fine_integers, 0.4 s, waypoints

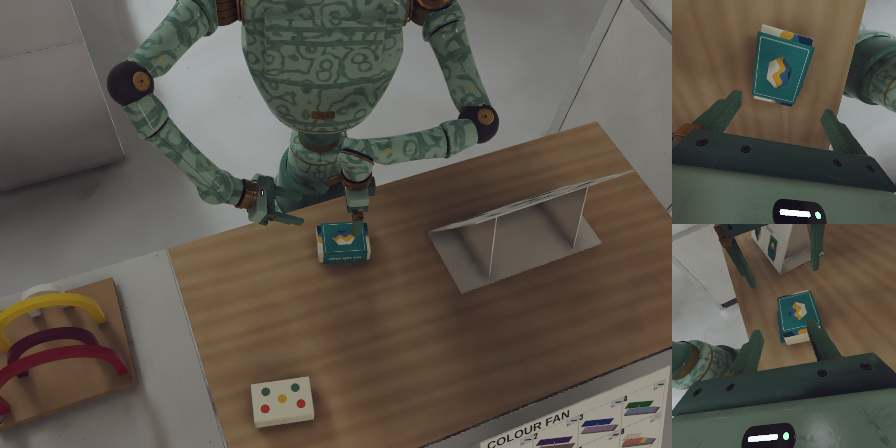R 392 -70 1006, -3 87 -50, 100 4 0, 60. L 398 66 1003, 2 2 -100, -100 -6 -2, 109. Base. Camera 1305 -71 2344, -54 6 -84, 4 100 4
39201,-6952,100557,-15470,-16106,-8944,5964,39795,6606,100285,-22719,21386,-7,10914,0,0,0

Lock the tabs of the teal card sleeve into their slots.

done
